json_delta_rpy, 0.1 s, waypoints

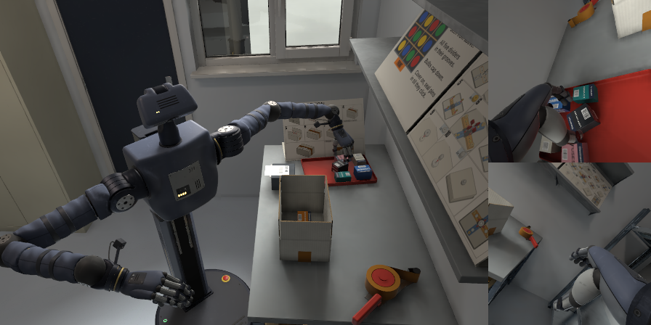R 479 -262 286, 35 35 -87, 62 61 50, 88, tips 15 -5 124, 21 99 125, 4 99 125, -13 99 122, -28 99 105. L 186 781 91, 0 0 -100, -98 18 0, 62, tips 15 -8 124, 24 -85 125, 6 -85 125, -10 -40 66, -21 -39 59. Base. Camera 1068 -416 1095, -67 47 -57, 62 78 -8

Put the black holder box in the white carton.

{"right": {"position": {"x": 0.0, "y": 0.4, "z": 0.8}, "thumb": {"thumb_x": 0.7, "thumb_y": 0.4, "thumb_z": -0.5}, "index": {"index_x": 0.1, "index_y": 0.4, "index_z": -0.2}, "middle": {"middle_x": 0.4, "middle_y": 0.0, "middle_z": 0.0}, "ring": {"ring_x": 0.2, "ring_y": -0.4, "ring_z": 0.1}, "little": {"little_x": 0.1, "little_y": 0.1, "little_z": 0.1}}, "left": {"position": {"x": 0.0, "y": 0.0, "z": -35.0}, "rotation": {"roll": -0.1, "pitch": 0.3, "yaw": -0.5}, "thumb": {"thumb_x": 0.1, "thumb_y": 0.3, "thumb_z": 0.1}, "index": {"index_x": -0.1, "index_y": 0.5, "index_z": -0.1}, "middle": {"middle_x": 0.0, "middle_y": -0.1, "middle_z": 0.0}, "ring": {"ring_x": 0.0, "ring_y": 0.0, "ring_z": -0.5}, "little": {"little_x": 0.2, "little_y": 0.0, "little_z": 0.1}}}
